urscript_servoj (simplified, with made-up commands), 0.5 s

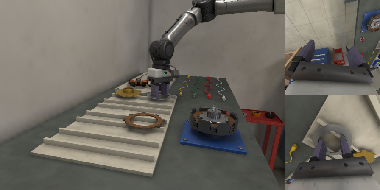R joints 49 90 -82 89 91 -56 -79, 335 -649 34, 0 0 -100, 97 -23 0, 42. L joints 98 10 -82 98 100 -98 89, 446 -51 342, 0 0 -100, 0 -100 0, 94. Torso joints 305. Base. Camera 1004 -195 249, -75 -61 -27, -64 77 2
right: servoj([0.8474, 1.5759, -1.4364, 1.5482, 1.5926, -0.9821, -1.3712])
right: rq_move(142)
left: servoj([1.7173, 0.1784, -1.4284, 1.7083, 1.7385, -1.7163, 1.5539])
left: rq_move(0)
set_torso([0.305])
set_base([0.000, 0.000, 0.0000])

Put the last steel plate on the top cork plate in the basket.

right: servoj([0.8583, 1.5939, -1.4190, 1.5672, 1.5934, -1.0097, -1.3702])
right: rq_move(110)
left: servoj([1.7173, 0.1777, -1.4283, 1.7074, 1.7385, -1.7163, 1.5537])
set_base([0.000, 0.000, 0.0001])
